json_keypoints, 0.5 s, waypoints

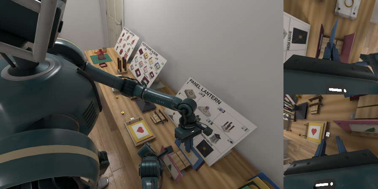R 354 -86 94, 38 57 -73, 49 -79 -37, 33. L 501 -155 153, 7 -41 -91, -99 -12 -3, 4. Base. Camera 164 -336 714, 31 69 -66, 93 -35 7
{"right": {"points": [309.0, -154.6, 181.9, 341.3, -65.3, 103.8, 367.0, -107.3, 84.4]}, "left": {"points": [492.6, -105.9, 261.5, 489.6, -156.8, 152.2, 513.2, -153.9, 152.8]}, "base": [0.0, 0.0, 0.000]}

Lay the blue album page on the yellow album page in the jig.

{"right": {"points": [309.0, -154.5, 182.0, 341.3, -65.3, 103.9, 367.0, -107.3, 84.5]}, "left": {"points": [487.8, -45.1, 335.2, 476.4, -110.0, 234.4, 496.8, -108.1, 233.0]}, "base": [-0.2, 0.1, 0.000]}
